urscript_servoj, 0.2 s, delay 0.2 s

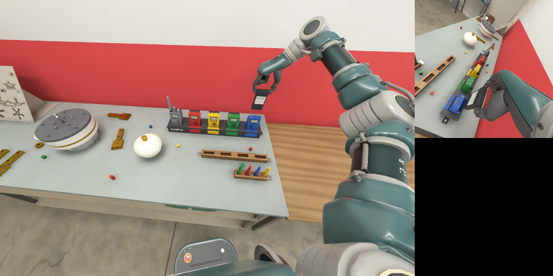R joints 91 51 -71 53 114 -93 -68, 616 -331 1056, 0 1 -100, 26 97 1, 32, tips 15 14 124, 15 77 125, 7 45 63, -10 42 56, -22 42 51. Torso joints 661. Base. Head -9 50. Camera 131 -17 1378, 63 -10 -77, -16 -99 0
servoj([1.5797, 0.8908, -1.2363, 0.9291, 1.9894, -1.6240, -1.1922])
rq_move(170)
set_thumb([0.015, 0.014, 0.124])
set_index([0.015, 0.077, 0.125])
set_middle([0.007, 0.045, 0.063])
set_ring([-0.010, 0.042, 0.056])
set_little([-0.022, 0.042, 0.051])
set_torso([0.661])
set_base([0.000, 0.000, 0.0000])
set_head([-0.1606, 0.8741])

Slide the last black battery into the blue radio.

servoj([1.5455, 0.8885, -1.2333, 0.9254, 1.9783, -1.5951, -1.2172])
rq_move(211)
set_thumb([0.016, 0.037, 0.120])
set_index([0.017, 0.055, 0.121])
set_little([-0.021, 0.041, 0.052])
set_base([0.000, 0.000, 0.0001])
